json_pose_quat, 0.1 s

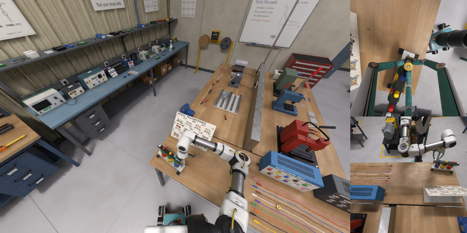R 442 -67 175, 0 0 -100, -65 76 0, 30, tips 0 -21 199, 18 10 199, -19 11 199. Base. Camera 57 -9 1136, 68 -1 -73, -2 -100 0
{"arm": {"position": [0.442, -0.067, 0.175], "rotation": [0.001, -0.345, 0.939, 0.000], "gripper": 0.030, "thumb": [0.000, -0.021, 0.199], "index": [0.018, 0.010, 0.199], "middle": [-0.019, 0.011, 0.199]}, "base": [0.000, 0.000, 0.000]}

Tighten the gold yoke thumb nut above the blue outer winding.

{"arm": {"rotation": [0.001, -0.615, 0.789, 0.001], "gripper": 0.033, "thumb": [0.000, -0.023, 0.199], "index": [0.019, 0.011, 0.199], "middle": [-0.019, 0.012, 0.199]}}
